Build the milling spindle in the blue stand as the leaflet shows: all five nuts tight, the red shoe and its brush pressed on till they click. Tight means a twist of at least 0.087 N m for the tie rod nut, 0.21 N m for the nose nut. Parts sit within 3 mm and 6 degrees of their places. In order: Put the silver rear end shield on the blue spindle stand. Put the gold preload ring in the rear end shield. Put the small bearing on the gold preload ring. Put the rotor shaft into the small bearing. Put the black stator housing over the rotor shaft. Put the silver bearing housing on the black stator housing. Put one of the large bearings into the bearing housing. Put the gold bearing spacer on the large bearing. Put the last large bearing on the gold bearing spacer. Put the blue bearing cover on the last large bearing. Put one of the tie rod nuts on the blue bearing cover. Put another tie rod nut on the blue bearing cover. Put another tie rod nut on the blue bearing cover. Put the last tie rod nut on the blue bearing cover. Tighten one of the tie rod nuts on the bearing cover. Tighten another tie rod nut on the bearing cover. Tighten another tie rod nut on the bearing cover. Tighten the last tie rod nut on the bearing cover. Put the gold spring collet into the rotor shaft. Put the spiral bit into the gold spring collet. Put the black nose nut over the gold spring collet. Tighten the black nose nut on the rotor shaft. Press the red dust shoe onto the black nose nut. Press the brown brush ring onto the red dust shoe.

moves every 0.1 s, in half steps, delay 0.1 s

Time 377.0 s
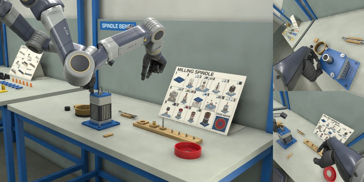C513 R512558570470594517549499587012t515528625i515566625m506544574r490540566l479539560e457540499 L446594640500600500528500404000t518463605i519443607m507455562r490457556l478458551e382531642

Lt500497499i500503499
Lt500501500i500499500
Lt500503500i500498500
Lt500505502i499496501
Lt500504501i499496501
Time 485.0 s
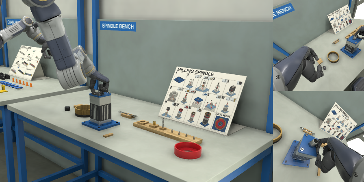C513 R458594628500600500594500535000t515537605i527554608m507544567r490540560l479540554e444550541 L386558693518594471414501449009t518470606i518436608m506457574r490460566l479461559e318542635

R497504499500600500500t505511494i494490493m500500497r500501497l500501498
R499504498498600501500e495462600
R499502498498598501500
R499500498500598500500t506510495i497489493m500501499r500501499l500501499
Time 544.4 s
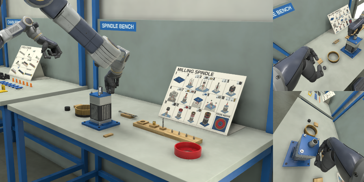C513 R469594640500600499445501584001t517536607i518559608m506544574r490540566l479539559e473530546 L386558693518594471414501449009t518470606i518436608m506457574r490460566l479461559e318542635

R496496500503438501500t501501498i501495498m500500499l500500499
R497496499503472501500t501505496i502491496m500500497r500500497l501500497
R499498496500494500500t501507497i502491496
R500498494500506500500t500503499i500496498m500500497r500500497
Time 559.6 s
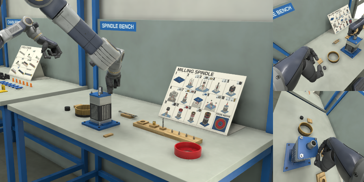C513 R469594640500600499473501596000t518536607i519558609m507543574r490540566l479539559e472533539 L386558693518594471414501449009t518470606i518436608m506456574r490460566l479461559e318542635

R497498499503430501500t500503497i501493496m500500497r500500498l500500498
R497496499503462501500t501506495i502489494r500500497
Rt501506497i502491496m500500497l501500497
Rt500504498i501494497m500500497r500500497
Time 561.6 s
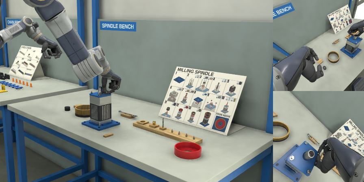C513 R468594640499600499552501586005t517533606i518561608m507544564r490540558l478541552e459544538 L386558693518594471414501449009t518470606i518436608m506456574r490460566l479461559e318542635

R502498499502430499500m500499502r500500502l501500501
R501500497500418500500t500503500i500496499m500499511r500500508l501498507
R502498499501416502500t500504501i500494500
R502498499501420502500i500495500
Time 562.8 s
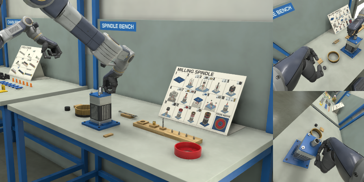C513 R469594641500600499440500580000t518535606i519556608m507544572r491540563l479539557e473529547 L386558693518594471414501449009t518470606i518436608m506456574r490460566l479461559e318542635

R499500492500560500500m500500497e492524456
R501500491500572500500m500500497r499500497l500500498e475538456
R500500494500580500500e466542466
R500500494499582498500m500500497r500501497l500501498
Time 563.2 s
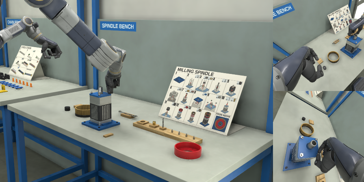C513 R469594640499600499490501600000t517536606i518557608m507544568r490540559l479539554e469536537 L386558693518594471414501449009t518470606i518436608m506456574r490460566l479461559e318542635

R498500494499584498500
R498500494500588500500m500500497r500501498l500501498
R498500494502584499500t501507497i501492496
R498498494501558497500t500502499i500497499m500500501r499500500l500500501
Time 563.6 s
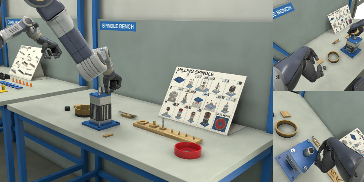C513 R469594640499600500551501586000t517536606i518557608m507544564r490541557l479540552e458544538 L386558693518594471414501449009t518470606i518436608m506456574r490460566l479461559e318542635

R499498496499526498500t500499500i500501500r500500501
R499498496500504500500t500497500i500502500
R500498496500492500500t500495502i499504500
R500498496500470500500t500496501
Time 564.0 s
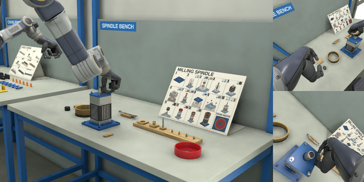C513 R469594640500600500559500581002t517534606i518558608m507544566r490541558l479540553e456545539 L386558693518594471414501449009t518470606i518436608m506456574r490460566l479461559e318542635

R501498497500448500500t500499500i499503500e533482486
R502498499500432500500t500500499i500502499m500500503r500500502l500499502
R502500499501420502500m500500506r500500504l500499504
R500500500501416502500t500499500m499500506r500499503
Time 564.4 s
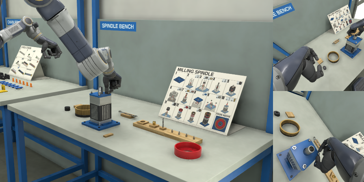C513 R469594640500600499521501598006t517532606i518562608m507544568r490541559l479540554e462542536 L386558693518594471414501449009t518470606i518436608m506456574r490460566l479461559e318542635

R502498499501418502500m499500505r500500502l500500503
R499498498501416502500r500500502
R497496499501414502500r500500502l500500502
R496496501503428501500r500500502
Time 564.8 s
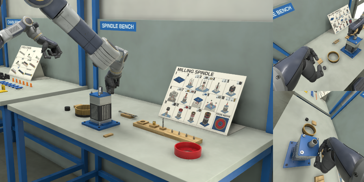C513 R469594640500600498452502588007t517531606i518563608m506543574r490541563l478539558e473531544 L386558693518594471414501449009t518470606i518436608m506456574r490460566l479461559e318542635

R498496501503460501500r500500502
Rr500500502l501500501
hold
hold
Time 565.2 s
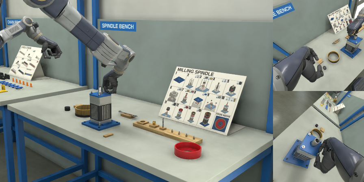C513 R469594641500600499437500578007t517531606i518563608m506543574r490541565l479539559e473529548 L386558693518594471414501449009t518470606i518436608m506456574r490460566l479461559e318542635

R499498496
Rt500502500i500498500
R499500498t500505500i500495500
R499502498
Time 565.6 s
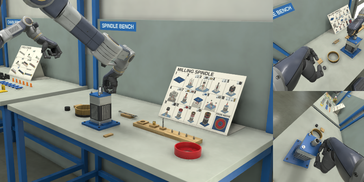C513 R469594640500600499438500578004t517533606i518561608m506543574r490541565l479539559e473529548 L386558693518594471414501449009t518470606i518436608m506456574r490460566l479461559e318542635

Ri500495500
Rt501498500i501495500
Rt501499499i501498499
Rt501504497i501495496m500500498r500500498l500500498
Rt501508495i502492494m500500497r500500497
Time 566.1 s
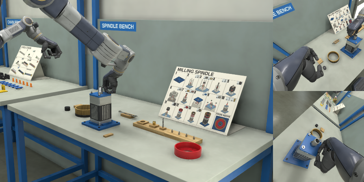C513 R469594641500600499438500578001t518534606i519557608m506543574r490541565l479539559e473529548 L386558693518594471414501449009t518470606i518436608m506456574r490460566l479461559e318542635

Rt501508496i501492495l501500497
R500500496500502500500t501509496i502491495m500500497r500500497
R502500495500530500500m500500497r500500497l501501497
R502500493500564500500m500500497e499520451
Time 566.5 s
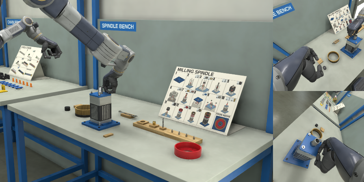C513 R469594641500600499440501580000t518536605i520557607m506543570r491540562l480539556e473529548 L386558693518594471414501449009t518470606i518436608m506456574r490460566l479461559e318542635

R500500494500578500500m500500497r499500497l500500498
R500500494500578500500i500491496m500500497l500500498
R498500494502578499500m501500497r500501497l500500498
R498500494502580499500
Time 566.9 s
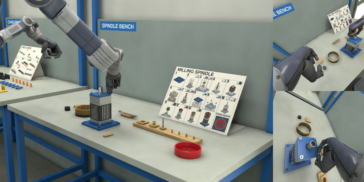C513 R469594640499600499493501600000t517537605i521556607m506543566r490540559l479540553e471534538 L386558693518594471414501449009t518470606i518436608m506456574r490460566l479461559e318542635

R499500496500584500500t503508497i500490495m500501498r500501498l500501498
R499500496499586498500
R499500496499568498500t501504498i498495497l500500499
R497500497499538498500t500500499i498500500m500499501r500500501l500499501
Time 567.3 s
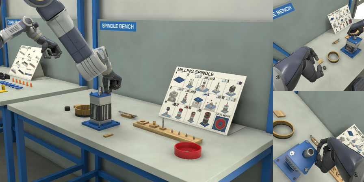C513 R469594640499600500555501583000t517537605i523555608m506544564r490541556l479541551e459544538 L386558693518594471414501449009t518470606i518436608m506456574r490460566l479461559e318541635

Rt500499500i499502500
R500498496500498500500t500497500i501503499
R500496496500480500500t500496500i500504499
R499496498500460500500e527486486
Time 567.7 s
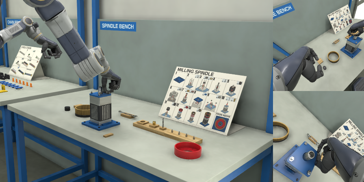C513 R469594640500600499555501584002t516534605i522559607m506543565r490541558l478540552e458544538 L386558693518594471414501449009t518470606i518436608m506456574r490460566l479461559e318541635

R501498497500440500500t500499500i499503500m500500502r500500501l501500501
R501500497501424502500t501499501i498502501m500500505r500498503l500500503
R502500499501416502500t501504502i497496501m500500509r500499508l500499507
R502498499501418502500t501504501
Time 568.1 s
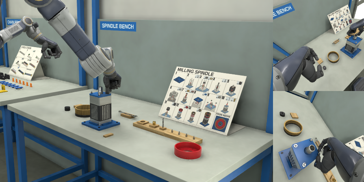C513 R469594640500600498505502600005t517533606i519561608m506543570r490540561l478539556e468537537 L386558693518594471414501449009t518470606i518436608m506456574r490460566l479461559e318542635

R502498499501420502500i499495500
R500498500503418501500t500503500i500500499
R499498498503420501500t500499499i500498498
R497498499503444501500t501502498i501494497m500500499r500500499l501501499
